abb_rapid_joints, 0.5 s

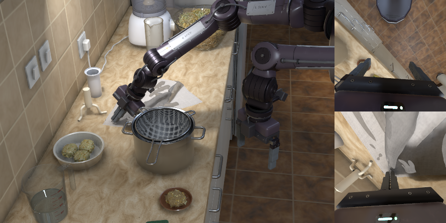R joints 78 59 -115 48 -30 -4 71, 606 -658 921, 45 -36 -81, -19 85 -49, 2. L joints 115 3 -112 76 -76 29 161, 524 -12 1130, 0 0 -100, 0 100 0, 110. Torso joints 834. Camera 1318 780 2029, -45 -69 -56, -82 57 -4
T_ROB_R: MoveAbsJ [78.3,59.2,-114.8,48.2,-29.7,-3.8,70.7], vmax, fine, tool0;
T_ROB_R: g_MoveTo 1.9;
T_ROB_L: MoveAbsJ [115.3,3.4,-112.4,75.9,-76.1,29.3,161.1], vmax, fine, tool0;
T_ROB_L: g_MoveTo 110.0;
Set_torso [833.7];

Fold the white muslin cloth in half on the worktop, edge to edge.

T_ROB_R: MoveAbsJ [74.7,59.0,-108.3,44.8,-30.8,-3.5,82.5], vmax, fine, tool0;
T_ROB_R: g_MoveTo 0.0;
